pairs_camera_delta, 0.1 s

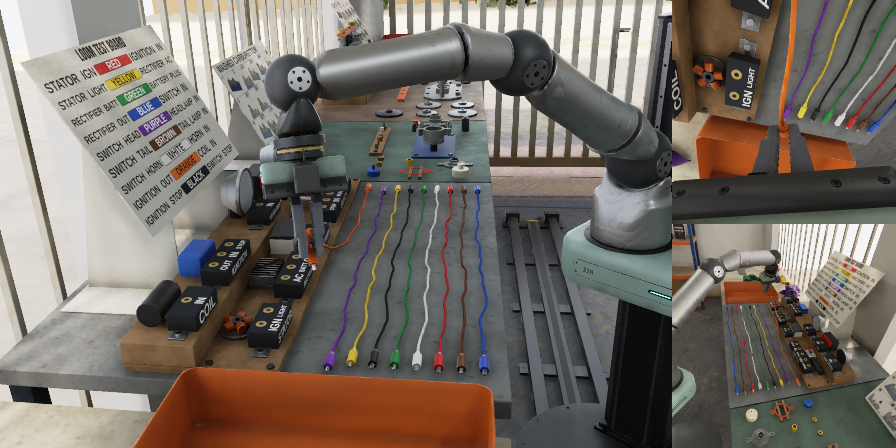R -34 33 930, 11 99 8, 98 -12 16, 10. Base. Camera 527, -5 -92 -39

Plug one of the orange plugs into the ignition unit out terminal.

position x=+13 y=-25 z=+8 rotation rx=+6.5 ry=-7.0 rz=-1.1 grip=-10 | base forward=+0 left=+0 turn_left=+0.0
